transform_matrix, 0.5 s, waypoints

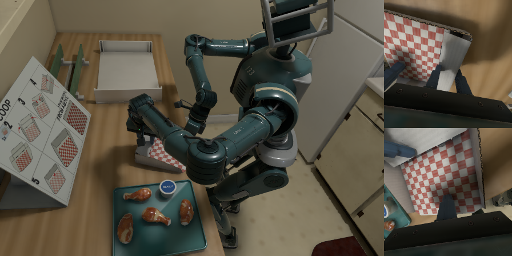R 301 193 16, 26 27 -93, -2 -96 -28, 0. L 433 238 44, 1 -25 -97, 100 0 1, 33. Base. Camera 225 865 737, 6 -73 -68, -98 -18 12
right matrix: 0.965 -0.015 0.262 0.301 -0.088 -0.959 0.269 0.193 0.247 -0.282 -0.927 0.016; gripper: 0.000
left matrix: 0.006 1.000 0.010 0.433 0.967 -0.003 -0.254 0.238 -0.254 0.012 -0.967 0.044; gripper: 0.033
base: 0.000 0.000 0.000

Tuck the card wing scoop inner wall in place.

right matrix: 0.967 -0.017 0.255 0.302 -0.085 -0.962 0.259 0.193 0.241 -0.272 -0.932 0.006
left matrix: 0.005 1.000 0.004 0.433 0.969 -0.004 -0.247 0.241 -0.247 0.005 -0.969 0.036; gripper: 0.032
